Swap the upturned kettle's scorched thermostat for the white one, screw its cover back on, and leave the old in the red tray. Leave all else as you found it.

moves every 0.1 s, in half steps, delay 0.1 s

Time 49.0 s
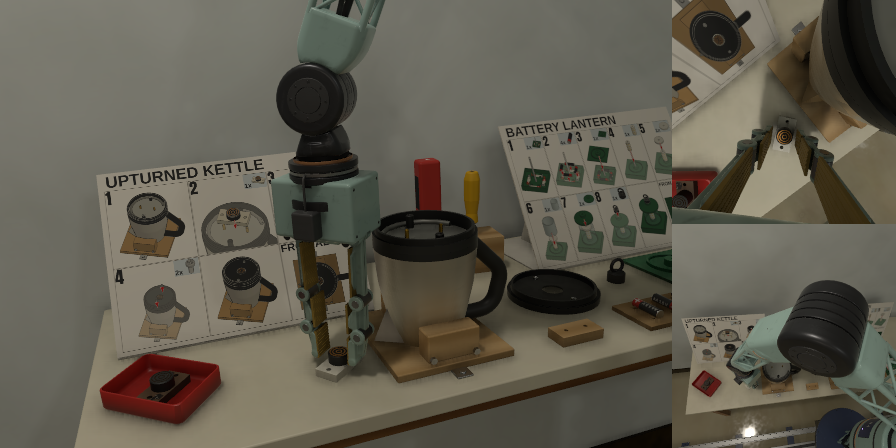C516 R497600429500600500587500450046e551411415

hold
R500500500500500500460
R500500500500500500460
R500500500500500500460
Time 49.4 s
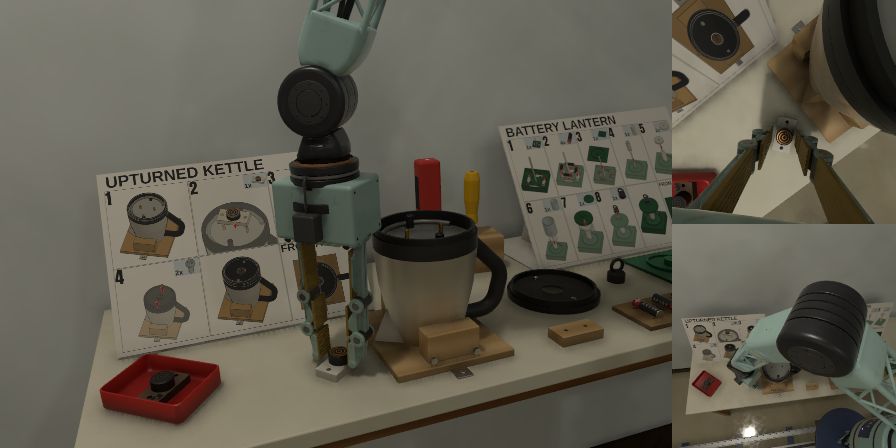C516 R497600429500600500587500450039e551412415

R500500500500500500467
R500500500
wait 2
R500480500500502500500
R500458500500504500500
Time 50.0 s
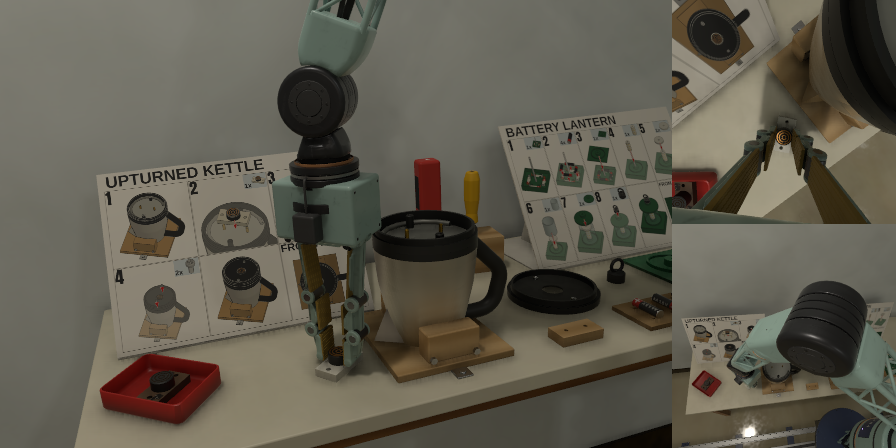C516 R497600429500600500587500450030e551412415

R500428500500512500500
R500410500500522500500
R500394500498526498500
R500392500498526498500
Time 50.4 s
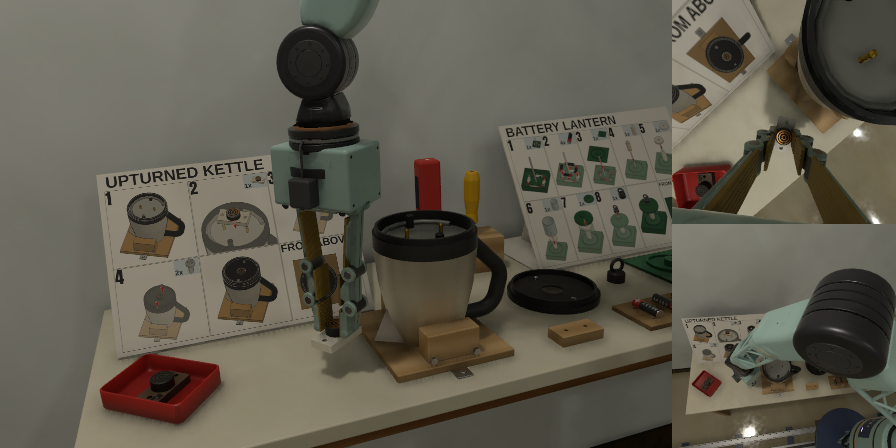C516 R497586429499600501582501442030e558402413

R500394500500526498500
R502396500500528498500
R511406505500528496500
R525420514498526496500
